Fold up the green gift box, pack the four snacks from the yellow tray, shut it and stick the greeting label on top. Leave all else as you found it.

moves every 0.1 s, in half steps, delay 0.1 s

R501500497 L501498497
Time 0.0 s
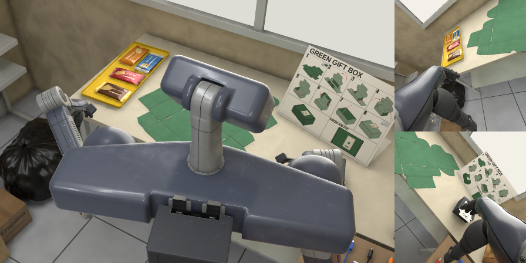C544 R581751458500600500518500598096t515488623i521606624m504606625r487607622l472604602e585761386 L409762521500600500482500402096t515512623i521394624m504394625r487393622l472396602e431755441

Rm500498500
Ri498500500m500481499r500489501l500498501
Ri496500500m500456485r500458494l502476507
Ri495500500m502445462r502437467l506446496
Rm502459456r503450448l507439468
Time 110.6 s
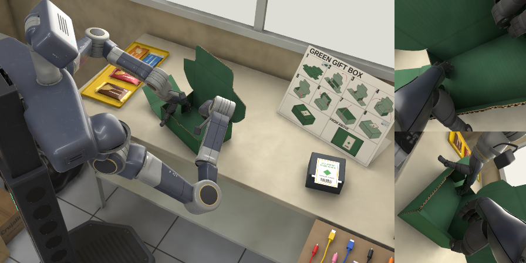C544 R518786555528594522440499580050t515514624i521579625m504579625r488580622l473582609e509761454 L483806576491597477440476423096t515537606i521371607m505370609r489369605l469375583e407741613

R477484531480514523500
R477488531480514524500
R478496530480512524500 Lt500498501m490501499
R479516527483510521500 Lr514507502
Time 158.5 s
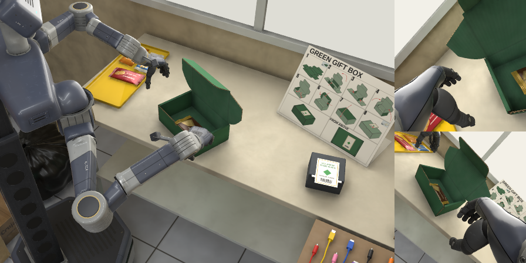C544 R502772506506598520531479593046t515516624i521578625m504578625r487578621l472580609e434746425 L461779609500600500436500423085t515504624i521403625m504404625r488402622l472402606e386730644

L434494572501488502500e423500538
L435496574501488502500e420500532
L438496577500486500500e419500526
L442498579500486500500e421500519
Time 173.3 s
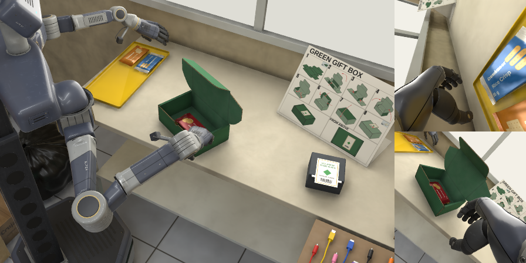C544 R502772506506598520531479593046t515516624i521578625m504578625r487578621l472580609e435746425 L458796697530580553409507541058t515489624i521416626m504417626r487418622l473416609e351750649

L498526496506500495500t500490500i500511500m500507500r500505500l500505500
L499526498507500497500t500492500i500505500m500505500r500505500l500506500
L497522499505500497500t500498500i500505500m500504500r500503500
L497522499504500498500t500501500m500501500
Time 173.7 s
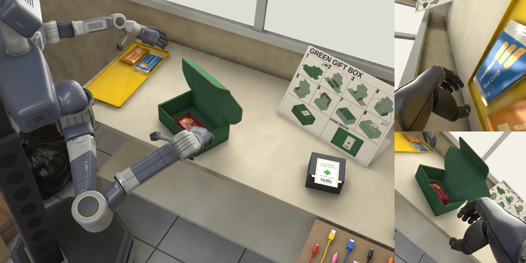C544 R502772506506598520531479593046t515516624i521578625m504578625r487578621l472580609e435746425 L458802697532576556409508541039t515480625i521425626m504426626r487425622l472424609e350755648

L497518499t500496499i500505499m500502499r500502500
L499516498t500498500i500501500m500501500
L499516498e505506497
L499516498e503504497
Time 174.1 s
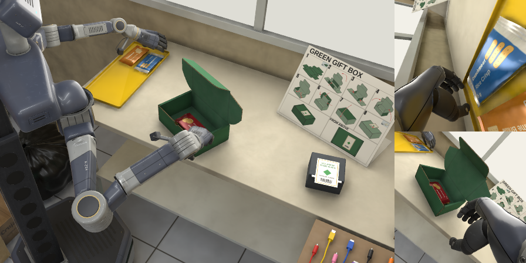C544 R502772506506598520531479593046t515516624i521578625m504578625r487578621l472580609e435746425 L458806697532576557409507541036t515479624i521428626m504427625r487427622l472425609e350757646

L497514499e505508496
L497514499e505510496
L499510498e503506497
L499502498e504502498
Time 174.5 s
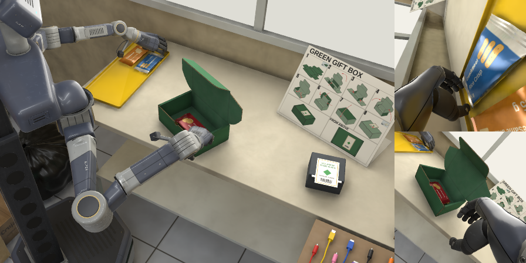C544 R502772506506598520531479593046t515516624i521578625m504578625r487578621l472580609e435746425 L458809697532576557409507541036t515479624i521428626m504428625r487427622l472425609e351758646

Le502500499
hold
L497498499
L491498491
L487498482
